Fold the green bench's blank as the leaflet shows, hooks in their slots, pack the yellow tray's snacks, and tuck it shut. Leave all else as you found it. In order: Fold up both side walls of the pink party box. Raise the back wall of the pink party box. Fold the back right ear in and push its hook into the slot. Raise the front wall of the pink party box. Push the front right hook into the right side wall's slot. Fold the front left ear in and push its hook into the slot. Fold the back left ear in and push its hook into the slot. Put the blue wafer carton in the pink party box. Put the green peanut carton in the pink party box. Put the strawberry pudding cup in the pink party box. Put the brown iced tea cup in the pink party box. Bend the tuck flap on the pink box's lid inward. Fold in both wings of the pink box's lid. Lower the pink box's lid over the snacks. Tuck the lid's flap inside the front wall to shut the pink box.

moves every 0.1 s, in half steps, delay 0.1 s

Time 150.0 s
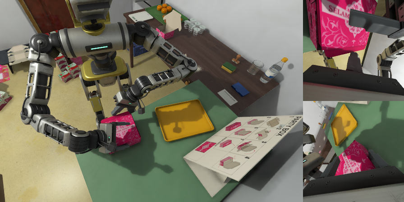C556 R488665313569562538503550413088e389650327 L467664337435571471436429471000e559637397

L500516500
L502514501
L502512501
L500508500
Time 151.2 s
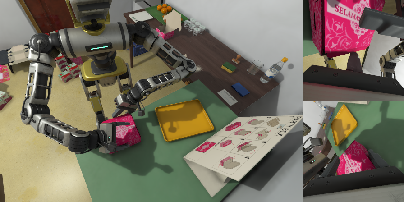C556 R488665313569562538503550413088e389650327 L467669338436571471436429470000e558639398

L504492486498498499500
L506490487496498498500
L506492487491500496500
L506496487485500493500
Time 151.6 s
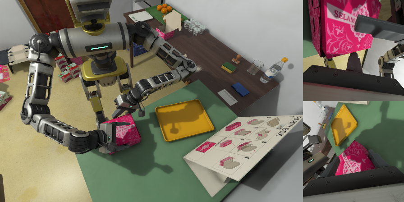C556 R488665313569562538503550413088e389650327 L467667335436571470435429471000e558639397

L503498493489500495500
hold
hold
R498504504494492495500 L501502498493498497500
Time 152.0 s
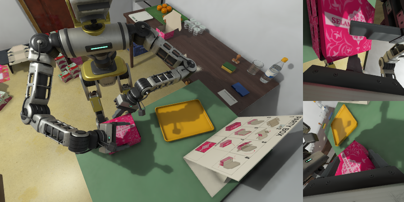C556 R488665313569562538503550413088e389650327 L468666334438571465433430476000e558638397

R499508506486486492500 L499504497485498493500
R499510508483482490500 L499506497485498493500
R499512508483482490500 L498506499487498494500
R498512505485486493500 L498502505
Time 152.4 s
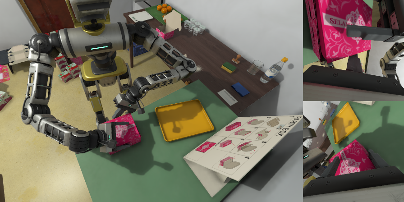C556 R488666314569562538511543410088e389651327 L468667334441570460431430480000e558639398

R497510501489490495500 L494498513e504494502
R500508500493494497500 L491494520
R501506498495496498500 L488492525
R500504500495496498500 L488488525
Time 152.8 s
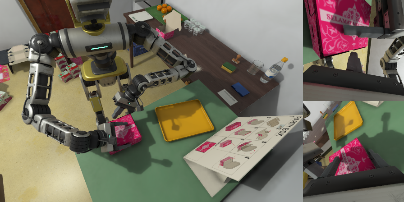C556 R487669315569561539522532408088e388652328 L467667336442569457430431483000e559639398

R501502498496496498500 L487488523
R501502498 L492492514
L498498505
R500500500 L499500502
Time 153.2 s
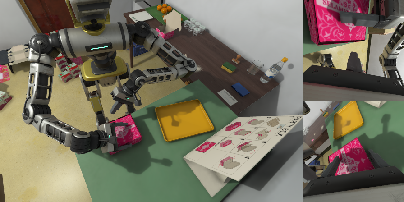C556 R487669315569562539525530408088e389652328 L465665341443569456430431482000e559639398

hold
R500496500 L502498501
R500478496 L514486508
R498458490 L528472515
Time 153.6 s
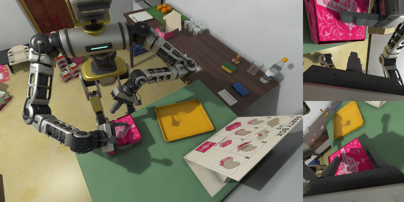C556 R487669315569562539525530408088e389652328 L465665341442569457430431482000e559639398

R493452486502502501500 L539470516
R481460483505506504500 L546474514
R461468474511514509500 L564478509
R444474468518520513522 L578482507500500500540
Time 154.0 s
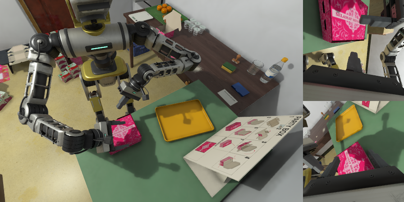C556 R484659311568562538521533408088e389648326 L474658344442569457430431483000e564633406

R435478464522522514500 L587484507500500500540
R432478460522524514500 L591484508500500500540
R434476461522524514500 L591484508500500500540
R437478465520522514500e465474495 L584486508500502500540
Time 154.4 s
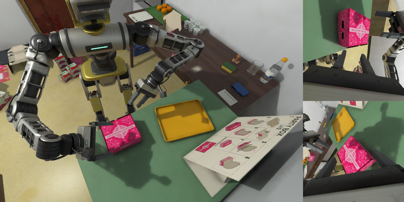C556 R470654303568564536501548413110e380644325 L494654346443569456430431483058e570626424

R453484472515516511500e473476497 L563490507500502500537
R471492482509510509500 L540494503
R486496492 L519498502
L506500501
